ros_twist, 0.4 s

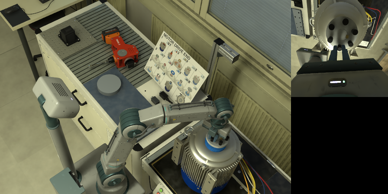R 465 -219 434, 0 -1 -100, 27 -96 1, 14. Base. Camera -273 -620 1798, 38 45 -81, 78 -63 2

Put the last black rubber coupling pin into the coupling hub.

twist: {linear: {x: 0.001, y: 0.001, z: -0.012}, angular: {x: 0.00, y: 0.00, z: 0.73}}
gripper: {position: 0.000}
cmd_vel: {linear: {x: 0.000, y: 0.000}, angular: {z: 0.000}}
